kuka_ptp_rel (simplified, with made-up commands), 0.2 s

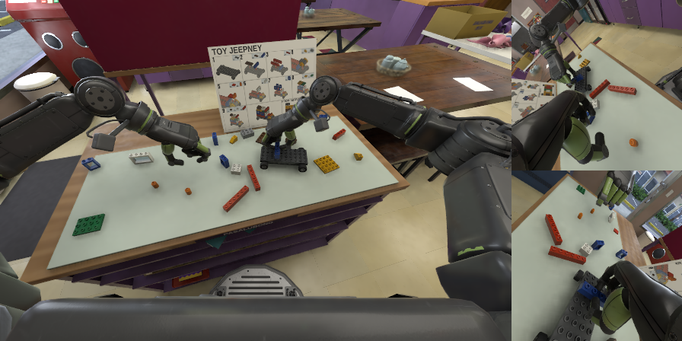R joints 87 36 -86 86 109 -62 -41, 506 -70 63, 1 -1 -100, 7 100 -1, 4, tips 18 33 106, 18 59 108, 6 45 63, -10 42 56, -22 41 51. L joints 77 62 -67 114 108 -71 -30, 401 177 113, -1 0 -100, -17 99 0, 19, tips 17 -23 107, 17 -71 108, 6 -43 75, -10 -40 66, -22 -39 60. Torso joints 271. Base. Head 0 52. Camera 97 1 472, 61 0 -79, 0 -100 0

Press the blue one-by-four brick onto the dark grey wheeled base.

R: PTP_REL {A1 -1.19, A2 0.48, A3 0.53, A4 -0.32, A5 0.50, A6 0.89, A7 -1.18}
R: GRIP(0.0)
L: GRIP(19.2)
